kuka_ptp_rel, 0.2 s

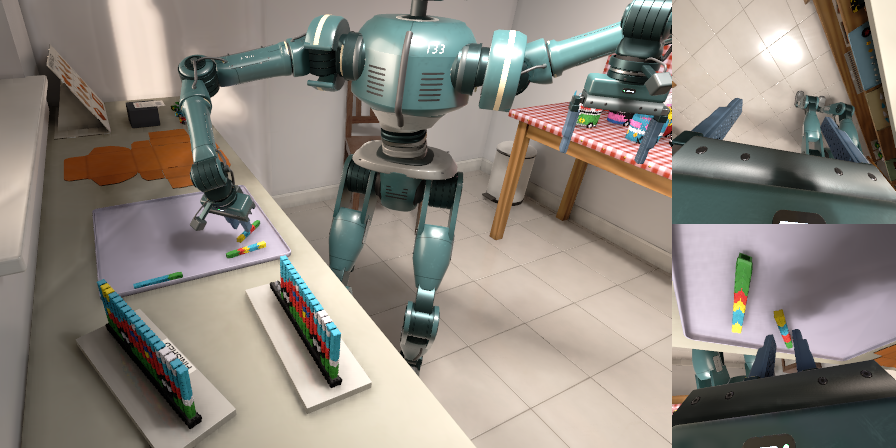R joints 75 57 -104 92 -81 88 36, 345 -326 46, -50 3 -87, -5 -100 0, 24. L joints -1 116 14 112 118 -91 26, 348 391 361, 0 0 -100, 0 -100 0, 110. Torso joints 389. Base. Camera 1187 164 628, -82 -24 -51, -31 95 4

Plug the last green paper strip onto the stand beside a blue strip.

R: PTP_REL {A1 -0.24, A2 -0.01, A3 -2.39, A4 0.56, A5 -0.22, A6 -2.65, A7 0.18}
